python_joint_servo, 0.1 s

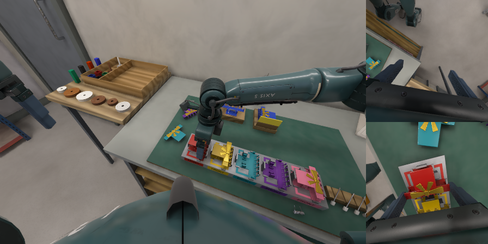R joints 95 29 -104 110 -90 79 13, 396 -76 906, 0 -1 -100, 93 -38 1, 100. L joints 3 113 18 124 121 -94 38, 310 342 1105, 0 0 -100, 0 100 0, 110. Torso joints 380. Base. Head 0 46. Camera 110 0 1310, 70 0 -72, 0 -100 0
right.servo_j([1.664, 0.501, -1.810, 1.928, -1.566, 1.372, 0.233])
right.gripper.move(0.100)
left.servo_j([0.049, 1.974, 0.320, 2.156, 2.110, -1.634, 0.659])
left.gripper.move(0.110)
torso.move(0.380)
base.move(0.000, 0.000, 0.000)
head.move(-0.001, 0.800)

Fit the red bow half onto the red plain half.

right.servo_j([1.659, 0.500, -1.813, 1.926, -1.572, 1.368, 0.233])
right.gripper.move(0.093)
head.move(0.000, 0.800)
